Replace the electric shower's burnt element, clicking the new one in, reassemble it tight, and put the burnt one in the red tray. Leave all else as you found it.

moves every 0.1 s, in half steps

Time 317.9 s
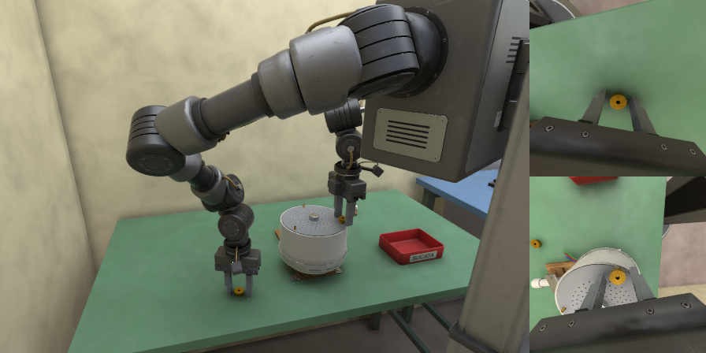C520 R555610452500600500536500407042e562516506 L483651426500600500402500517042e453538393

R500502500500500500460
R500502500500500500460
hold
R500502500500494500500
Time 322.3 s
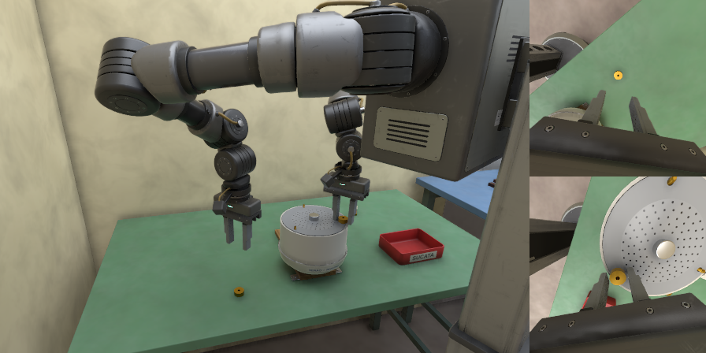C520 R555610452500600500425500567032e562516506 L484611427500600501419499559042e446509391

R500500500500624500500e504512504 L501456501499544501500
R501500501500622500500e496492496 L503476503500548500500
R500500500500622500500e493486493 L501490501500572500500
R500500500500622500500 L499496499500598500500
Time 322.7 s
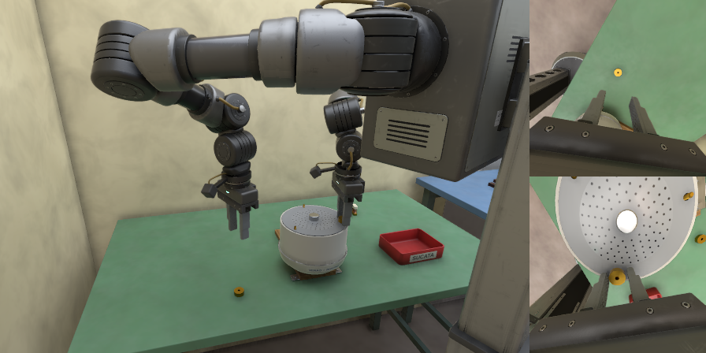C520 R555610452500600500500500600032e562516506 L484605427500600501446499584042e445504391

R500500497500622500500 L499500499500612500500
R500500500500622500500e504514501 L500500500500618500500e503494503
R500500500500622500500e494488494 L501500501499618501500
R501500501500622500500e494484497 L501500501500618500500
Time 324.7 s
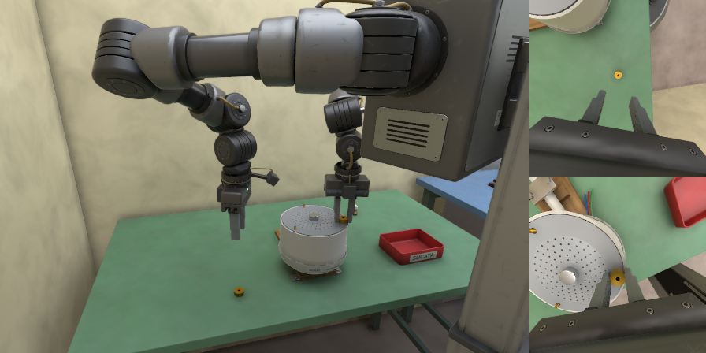C520 R555610452500600500600500506024e561513506 L484605427499600500480500402042e446504392

R501500499500378500500
R501500499500378500500e500502500
R501500499500378500500
R501500499500378500500
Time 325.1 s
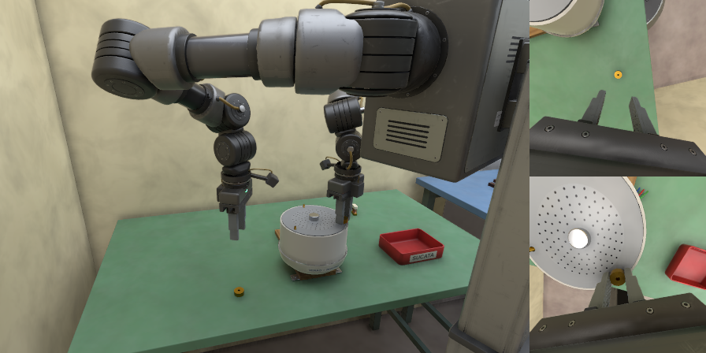C520 R555610452500600500562500578024e561512505 L484605427499600500476500403042e446504392

R501500499500378500500
R501500499500378500500e503508503
R501500499500378500500e506516506
R503500500500378500500
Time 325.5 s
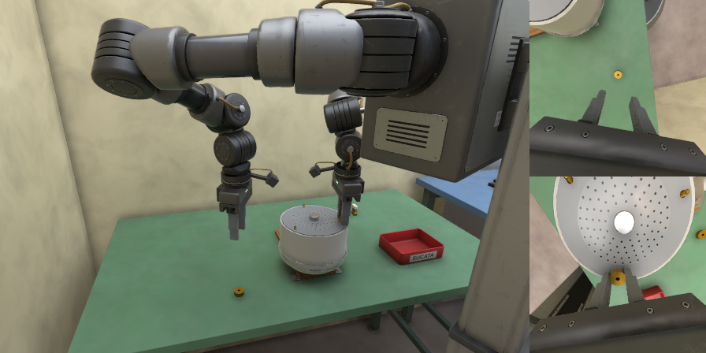C520 R555610452500600500485500599024e561513505 L484605427500600500477500403042e446504392

R503500500500376500500
R503500500500376500500
R501500501500378500500e503506503
R501500501500378500500
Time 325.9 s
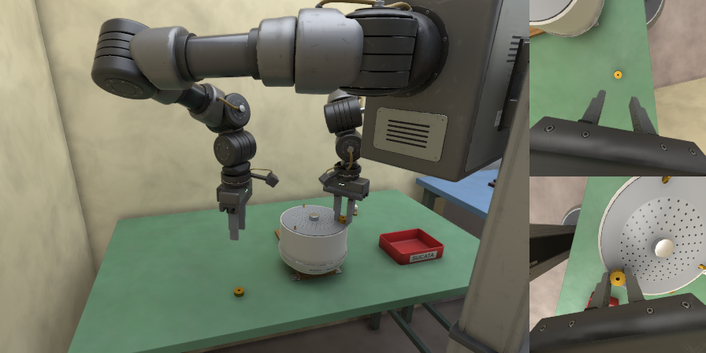C520 R555610452500600500416500555024e560512505 L484605427499600500477500403042e446504392

R501500501500378500500
R501500501500378500500
R501500501500378500500e503506503
R501500501500378500500e506512508
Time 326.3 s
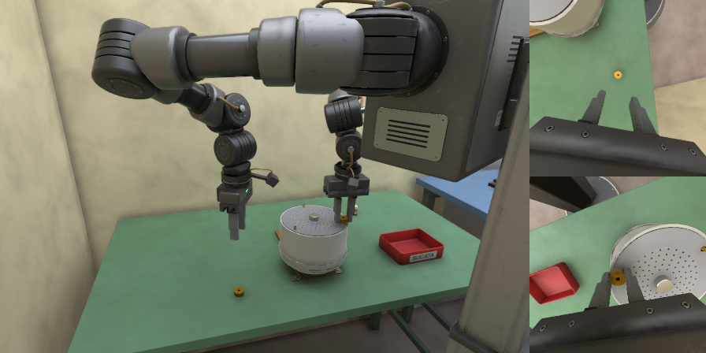C520 R555610452500600500403500474024e560511505 L484605427499600500477500403042e446504392

R500500500500378500500
R500500500500384500500
R500500500500422500500
hold
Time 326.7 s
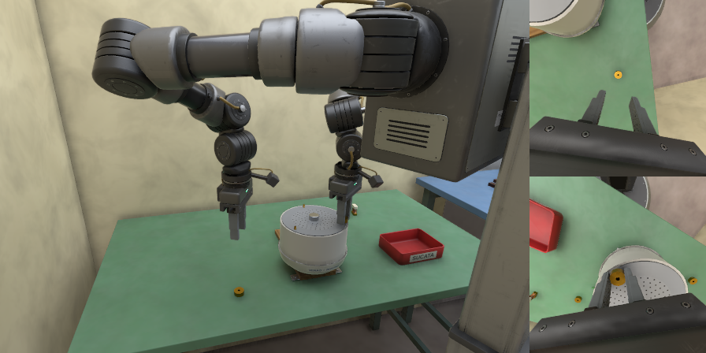C520 R555610452500600500445500417024e560511504 L484605427499600500477500403042e446504392

hold
hold
R500500500500546500510
R500500500500592500509
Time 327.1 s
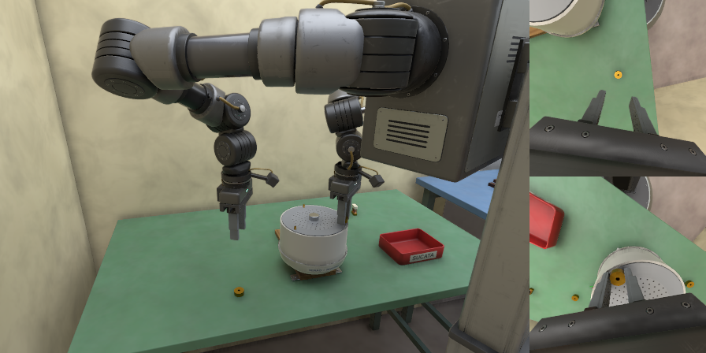C520 R555610452500600500440500420024e560511505 L484605427499600500477500403042e446504392

R500500500500620500500
R500500500500622500500
R500500500500624500500
R500500500500624500500
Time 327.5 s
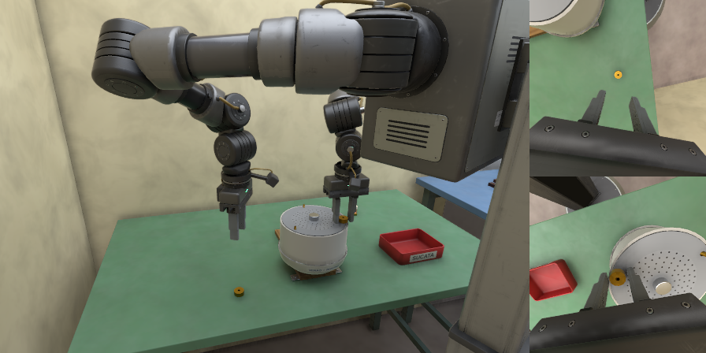C520 R555610452500600500401500490033e562515506 L484605427499600500477500403042e446504392

R501500501500622500500
R500500500500622500500e503506503
R500500500501622501500e494490494
R500500500501622501500e493486493
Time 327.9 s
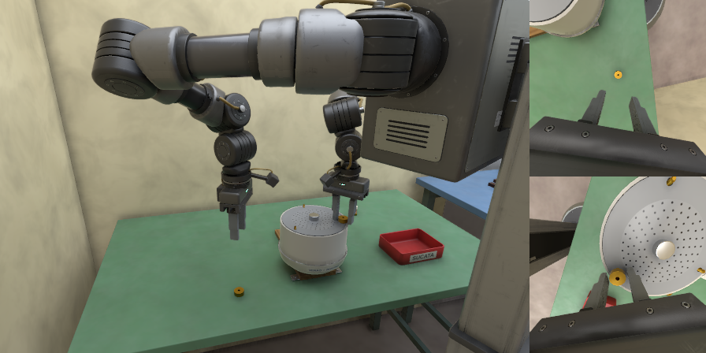C520 R555610452500600500426500567033e562516506 L484605427499600500477500403042e446504392

R501500499500622500500
R501500499500622500500
R501500501500624500500e500500500
R501500501500622500500e496488496
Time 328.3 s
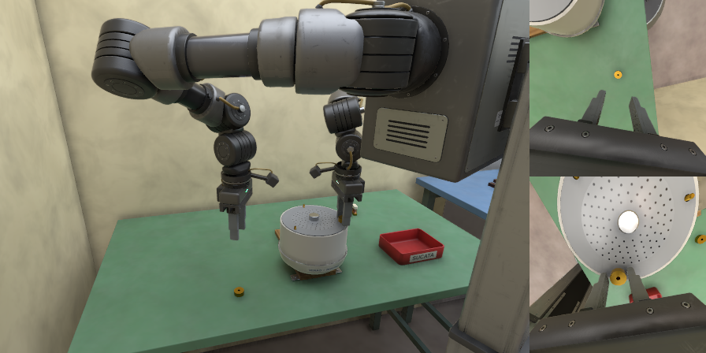C520 R555610452500600500500500600033e562517506 L484605427499600500477500403042e446504392

R500500500500622500500
R500500497500622500500
R500500500500622500500
R501500501500624500500e496490496
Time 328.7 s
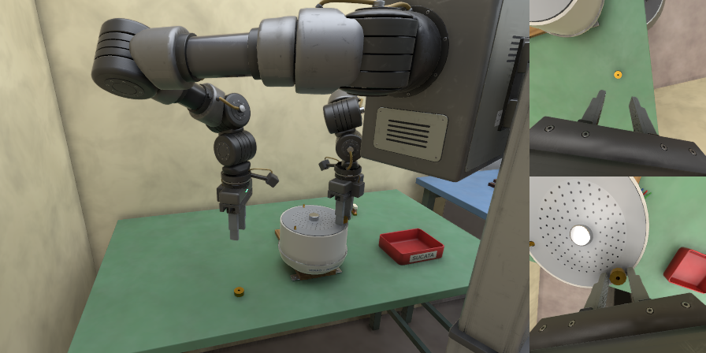C520 R555610452500600500574500567033e563518507 L484605427499600500477500403042e446504392

R501500501500622500500
R500498500500622500500e496492493
R499498499500622500500
R500500500500622500500e503506503
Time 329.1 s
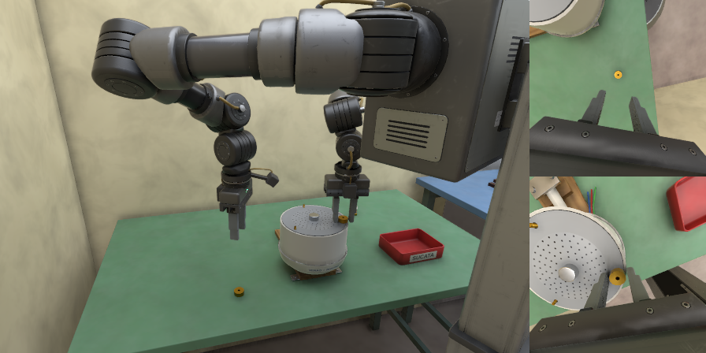C520 R555610452500600500600500491033e562516507 L484605427499600500477500403042e446504392

R501502501500622500500e496490496
R501500501500624500500
R500498500500622500500
R500500497500608500467
